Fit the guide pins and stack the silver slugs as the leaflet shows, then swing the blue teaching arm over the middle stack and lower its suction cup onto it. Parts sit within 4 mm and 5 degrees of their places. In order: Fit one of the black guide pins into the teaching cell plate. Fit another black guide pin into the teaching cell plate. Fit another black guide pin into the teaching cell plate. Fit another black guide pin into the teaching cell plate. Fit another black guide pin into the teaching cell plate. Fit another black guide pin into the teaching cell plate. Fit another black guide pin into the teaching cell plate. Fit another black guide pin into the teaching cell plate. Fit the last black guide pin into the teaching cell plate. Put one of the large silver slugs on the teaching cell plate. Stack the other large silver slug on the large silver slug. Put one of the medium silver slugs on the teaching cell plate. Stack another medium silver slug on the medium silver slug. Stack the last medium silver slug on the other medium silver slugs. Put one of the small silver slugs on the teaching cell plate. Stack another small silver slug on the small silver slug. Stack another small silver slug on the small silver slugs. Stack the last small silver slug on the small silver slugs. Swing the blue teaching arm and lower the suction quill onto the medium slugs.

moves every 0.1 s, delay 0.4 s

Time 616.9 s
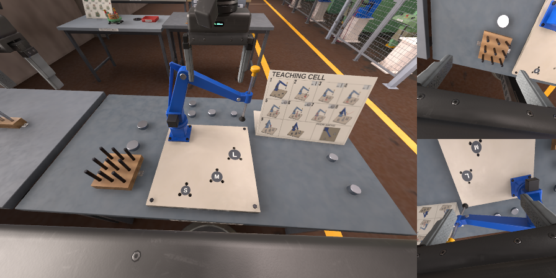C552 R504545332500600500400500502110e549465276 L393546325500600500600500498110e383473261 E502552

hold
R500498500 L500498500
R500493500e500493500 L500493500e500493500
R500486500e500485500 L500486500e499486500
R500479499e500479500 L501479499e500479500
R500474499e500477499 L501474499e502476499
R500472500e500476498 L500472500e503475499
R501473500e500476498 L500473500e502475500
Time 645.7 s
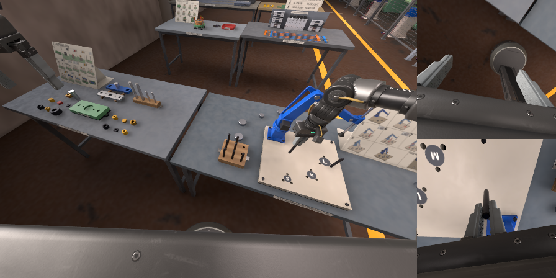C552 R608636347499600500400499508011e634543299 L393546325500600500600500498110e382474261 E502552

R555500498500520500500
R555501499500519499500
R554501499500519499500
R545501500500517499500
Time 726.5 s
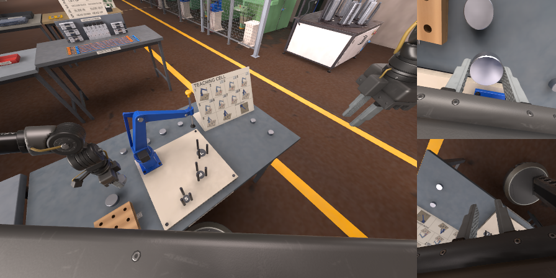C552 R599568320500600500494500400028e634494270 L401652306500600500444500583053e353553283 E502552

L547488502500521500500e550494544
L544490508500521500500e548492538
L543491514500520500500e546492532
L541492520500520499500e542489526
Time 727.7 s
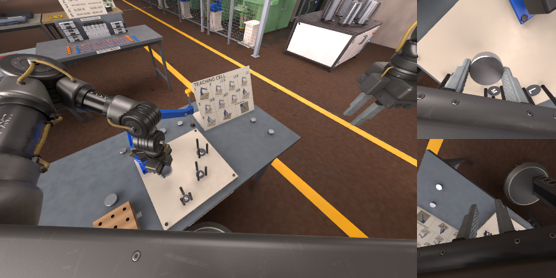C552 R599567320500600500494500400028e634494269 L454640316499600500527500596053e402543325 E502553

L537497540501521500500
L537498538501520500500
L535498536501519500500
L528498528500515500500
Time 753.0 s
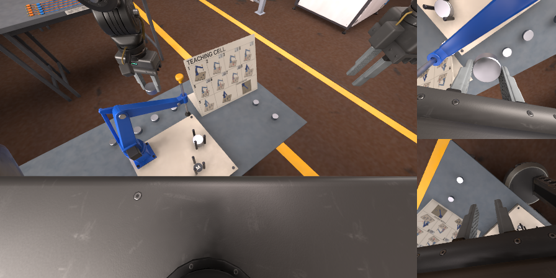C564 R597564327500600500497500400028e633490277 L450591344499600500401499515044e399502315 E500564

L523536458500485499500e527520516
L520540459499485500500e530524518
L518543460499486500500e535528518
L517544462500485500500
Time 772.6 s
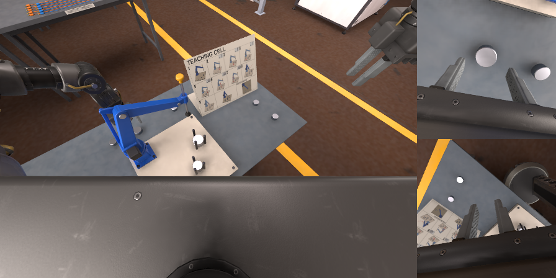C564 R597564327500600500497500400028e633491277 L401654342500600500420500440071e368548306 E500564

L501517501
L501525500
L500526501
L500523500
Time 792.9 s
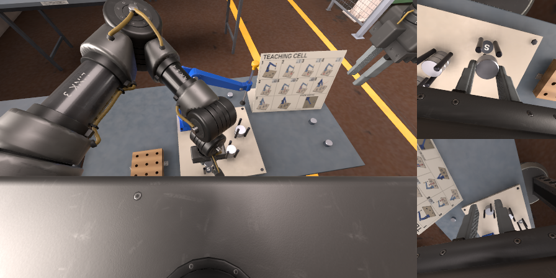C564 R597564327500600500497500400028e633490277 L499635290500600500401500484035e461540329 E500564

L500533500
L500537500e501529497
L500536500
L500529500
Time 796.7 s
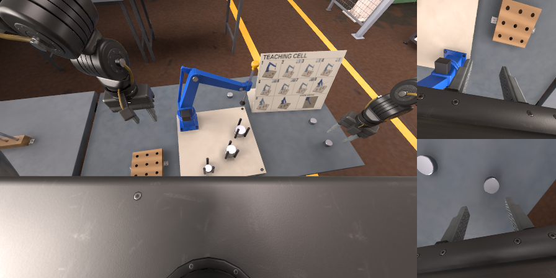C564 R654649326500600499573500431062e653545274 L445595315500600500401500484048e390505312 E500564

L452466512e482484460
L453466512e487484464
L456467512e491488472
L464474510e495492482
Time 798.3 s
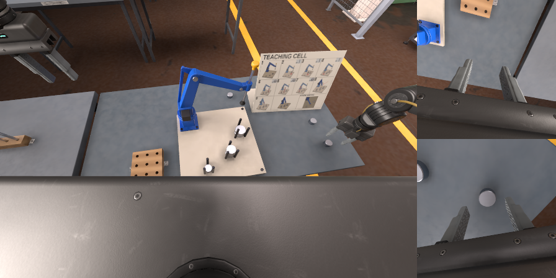C564 R657655326500600500577500436062e653549276 L402564325500600500401500484048e367490275 E500564

R500512500
hold
hold
hold
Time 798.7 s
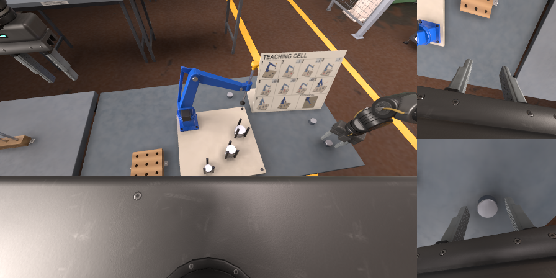C564 R657665326500600500577500436062e650554279 L402564325500600500401500484048e367490275 E500564

R500500500500500500460
R500500500500500500460
R500500500500500500460
R500500500500500500460
R500500500500500500464
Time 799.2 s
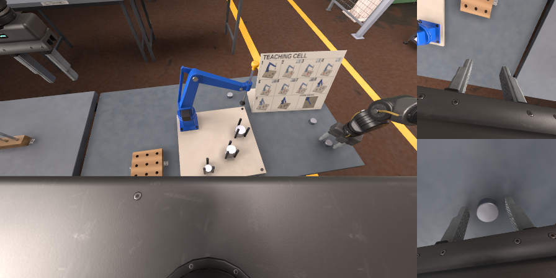C564 R657667326500600500577500436062e650556281 L402564325500600500401500484048e367490275 E500564

hold
hold
hold
R500490500
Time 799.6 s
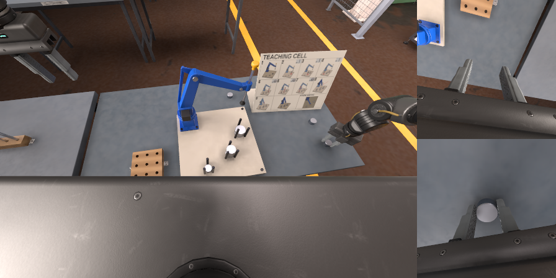C564 R657667326500600500577500436035e650556281 L402564325500600500401500484048e367490275 E500564

R499480499
R489478497500499500500
R477482495500497500500
R462486492500494500500
R451489489500492500500
R445491487499491500500
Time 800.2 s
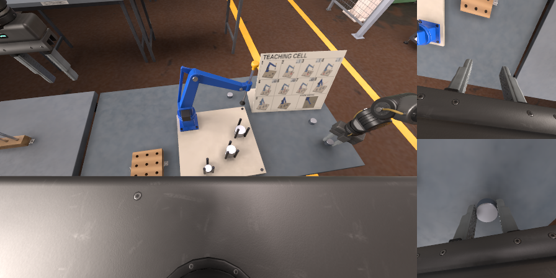C564 R657663326500600500577500436035e651554279 L402564325500600500401500484048e367490275 E500564

R443492487499491501500e498495506
R443492488500491501500
R443492489500491501500
R443492489499491500500
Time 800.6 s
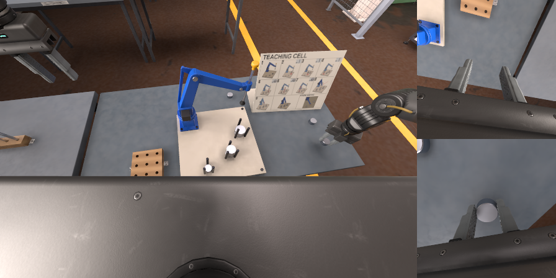C564 R644657323501600501581500441035e653551275 L402564325500600500401500484048e367490275 E500564

R443492489499491500500
R443492489500491500500e483501532
R442492488500491501500e477500537
R443492487500491501500e473499541
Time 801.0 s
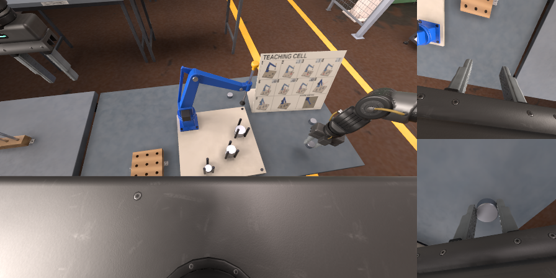C564 R621654318500600501588500452035e651550278 L402565325500600500401500484048e367490275 E500564

R443492487499491500500e467501545 Le500499500
R445491485499491500500e459502546
R444490485500491500500
R444492483500491500500
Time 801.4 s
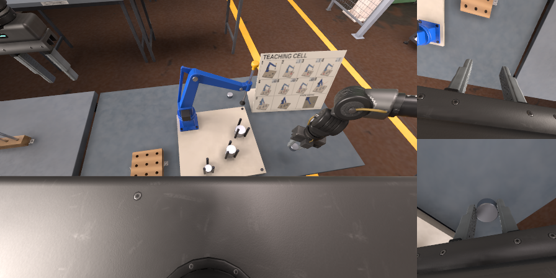C564 R598651313500600501593500464035e645550291 L402564325500600500401500484048e367490275 E500564

R444491483500491500500
R444491483499491500500
R445490483499492500500e423494539
R444490484500492500500e414484534
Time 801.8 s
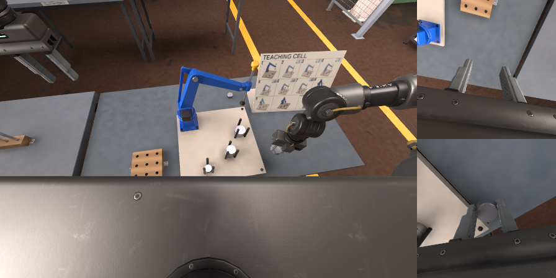C564 R575647307501600501597500476035e629550309 L402565325500600500401500484048e367490275 E500564

R444490486500491501500e414482525 Le500500500
R444491488500491501500e421485515
R444492487499491500500e426492508
R443489489500491500500e429489501
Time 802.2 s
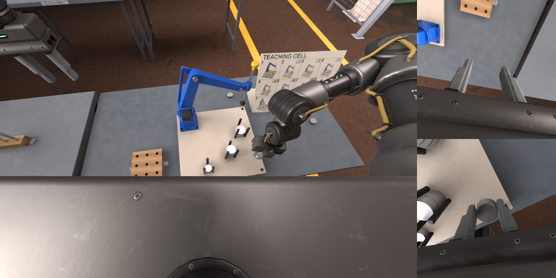C564 R552644300501600500599499488035e600550327 L402564325500600500401500484048e367490275 E500564

R443490490500492500500
R444492491500492500500
R447492492500492500500
R457493494500493501500
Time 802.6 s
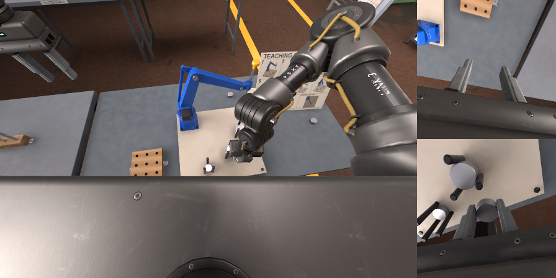C564 R530639295500600500600500500035e567544334 L402564325500600500401500484048e367489275 E500564

R470495496500495501500
R485497498
hold
R500500500
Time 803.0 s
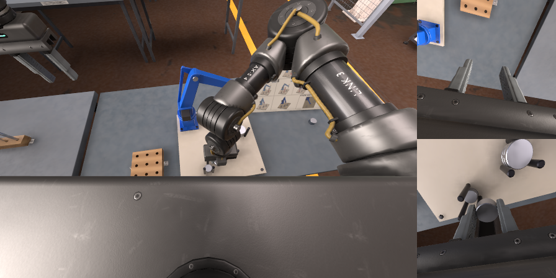C564 R507636291501600500599499512035e543541331 L402564325500600500401500484048e367490275 E500564

hold
hold
R501506500
R501512500
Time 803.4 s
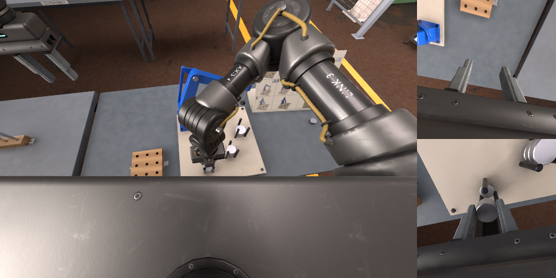C564 R499635290500600500599499516035e536540329 L402564325500600500401500484048e367490275 E500564

R501514500
R501514500
R501519500
R500526500
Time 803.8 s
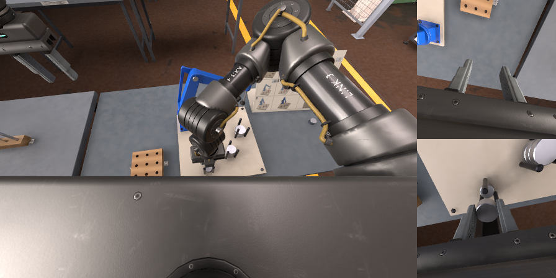C564 R499636290500600500599500516035e536541330 L402564325500600500401500484048e367490275 E500564

R500530500
R500529500
R500523500
R501515500
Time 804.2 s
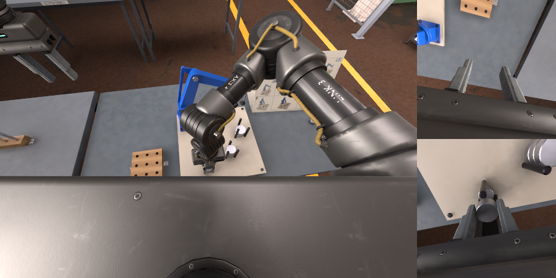C564 R499642290500600500599500516035e536547330 L402564325500600500401500484048e367490275 E500564

R500507500
hold
hold
hold
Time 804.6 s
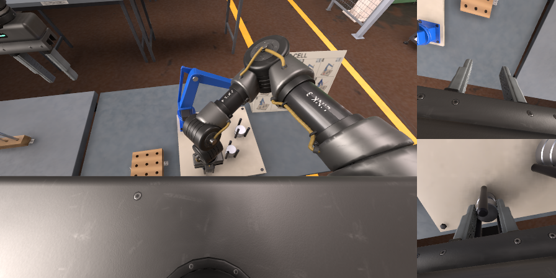C564 R499654290501600500599499516035e536557329 L402564325500600500401500484048e367490275 E500564

R500501499500500500513
hold
hold
R500499500
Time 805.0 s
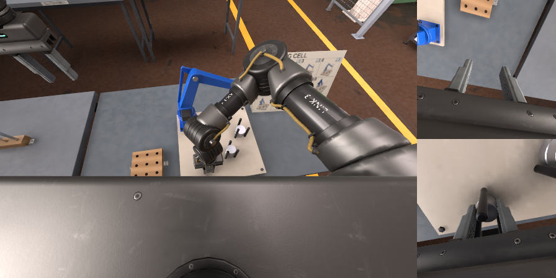C564 R499655290500600501599500516035e536559329 L402564325500600500401500484048e367490275 E500564

hold
hold
hold
R500490500e499488502
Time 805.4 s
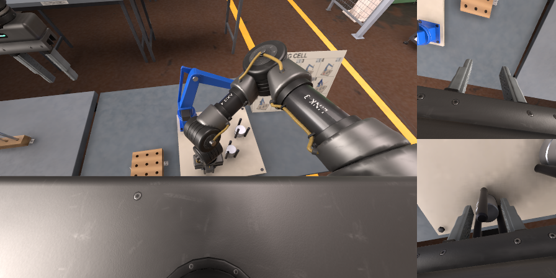C564 R499656290500600500599500516048e536559329 L402564325500600500401500484048e367490275 E500564

R500478500
R500466500
R500462500500500500515
R500469505
R500480511
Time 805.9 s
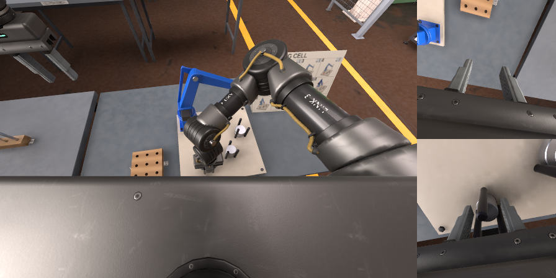C564 R499654290500600500599500516048e536558329 L402564325500600500401500484048e367490275 E500564

R500492523499501500500
R499499533499502500500
R500501533500502500500
R501499526500502500500
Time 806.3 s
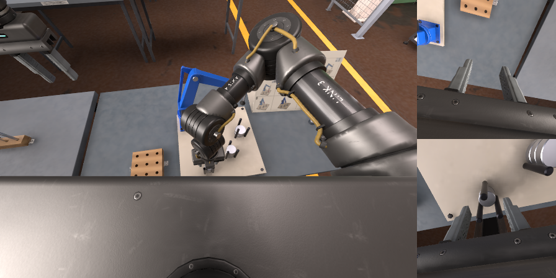C564 R499641291500600501599500516062e536546330 L402564325500600500401500484048e367490275 E500564

R500498514
R500498505
hold
hold
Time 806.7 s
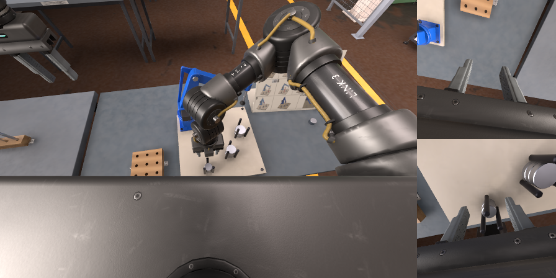C564 R499639301500600500599500514063e543543332 L402564325500600500401500484048e367490275 E500564

hold
B501500504
B504500514
B508500529
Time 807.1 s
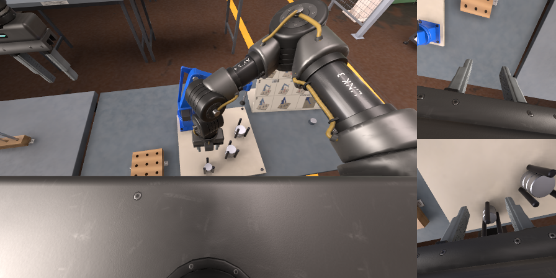C564 R499638305500600500599500513063e546542332 L402564325500600500401500484048e367490275 E500564

R498500500 L498500500 B512500544
L497501500 B515501555
L497501500 B518501563
R499500500 L498500499500499500500 B519501567
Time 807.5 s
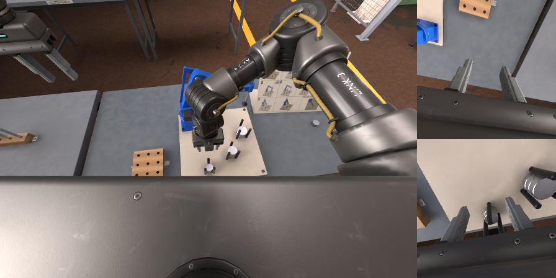C564 R499638305500600500599500513063e546542332 L402564326500600500401500484048e367490276 E500564

B519501568
B518501567
B516501560
B514501552
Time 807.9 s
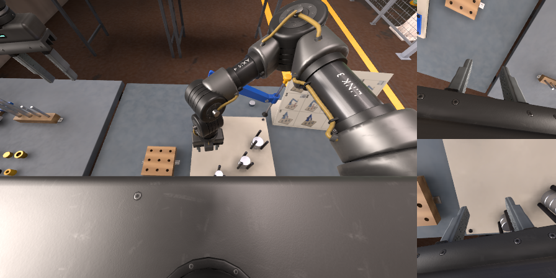C564 R499638305500600500599500513063e549542330 L402564325500600500401500484048e368490277 E500564

L501500500 B511501538
B507500524
hold
R503500499 L503499500
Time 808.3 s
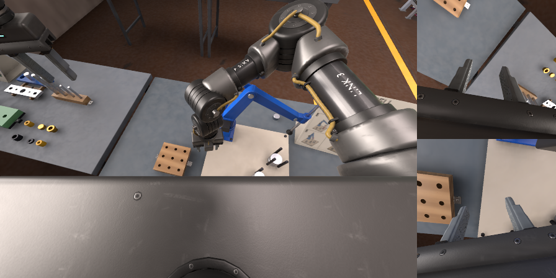C564 R499638305500600500599500513063e548542330 L402564325500600500401500483048e368490276 E500564

L503499499500501500500
hold
L499500500
hold
